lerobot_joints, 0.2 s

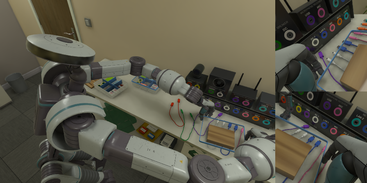R joints 106 51 -87 51 123 -58 -51, 890 -475 51, -8 12 -99, 76 65 2, 46, tips 21 13 153, 21 103 154, 9 55 93. L joints 105 8 -89 80 43 -74 86, 828 -205 57, 0 -13 -99, -100 -10 1, 39, tips 16 -28 153, 29 -88 154, 6 -85 154. Torso joints 430. Base. Camera 120 -690 943, 31 69 -65, 89 -44 -5
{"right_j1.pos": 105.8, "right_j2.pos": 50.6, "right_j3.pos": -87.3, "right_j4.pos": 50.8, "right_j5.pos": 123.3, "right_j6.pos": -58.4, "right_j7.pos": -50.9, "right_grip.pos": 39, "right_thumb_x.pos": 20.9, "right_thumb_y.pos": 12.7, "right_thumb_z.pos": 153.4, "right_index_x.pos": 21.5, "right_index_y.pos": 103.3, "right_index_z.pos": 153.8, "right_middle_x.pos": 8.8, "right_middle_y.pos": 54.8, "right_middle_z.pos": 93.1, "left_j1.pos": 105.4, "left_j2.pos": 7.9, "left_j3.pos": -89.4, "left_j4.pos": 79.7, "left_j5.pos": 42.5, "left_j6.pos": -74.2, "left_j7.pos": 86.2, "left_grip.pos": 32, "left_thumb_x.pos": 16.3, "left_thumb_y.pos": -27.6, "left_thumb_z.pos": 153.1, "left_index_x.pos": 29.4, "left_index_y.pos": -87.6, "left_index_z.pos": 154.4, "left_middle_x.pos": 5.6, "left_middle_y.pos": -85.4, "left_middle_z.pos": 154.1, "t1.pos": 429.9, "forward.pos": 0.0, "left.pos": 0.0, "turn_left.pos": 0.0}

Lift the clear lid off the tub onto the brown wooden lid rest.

{"right_j1.pos": 105.7, "right_j2.pos": 50.6, "right_j3.pos": -87.3, "right_j4.pos": 51.0, "right_j5.pos": 123.3, "right_j6.pos": -58.3, "right_j7.pos": -50.8, "right_grip.pos": 36, "right_thumb_x.pos": 25.2, "right_thumb_y.pos": 16.7, "right_thumb_z.pos": 153.6, "right_index_x.pos": 22.3, "right_index_y.pos": 104.4, "right_index_z.pos": 153.9, "right_middle_x.pos": 8.8, "right_middle_y.pos": 54.8, "right_middle_z.pos": 93.2, "left_j1.pos": 105.4, "left_j2.pos": 7.7, "left_j3.pos": -89.3, "left_j4.pos": 79.6, "left_j5.pos": 42.4, "left_j6.pos": -74.2, "left_j7.pos": 86.5, "left_grip.pos": 20, "left_thumb_x.pos": 23.2, "left_thumb_y.pos": -32.3, "left_thumb_z.pos": 153.1, "left_index_x.pos": 29.7, "left_index_y.pos": -85.5, "left_index_z.pos": 153.7, "left_middle_x.pos": 5.6, "left_middle_y.pos": -85.5, "left_middle_z.pos": 154.1, "t1.pos": 429.9, "forward.pos": 0.0, "left.pos": 0.0, "turn_left.pos": 0.0}
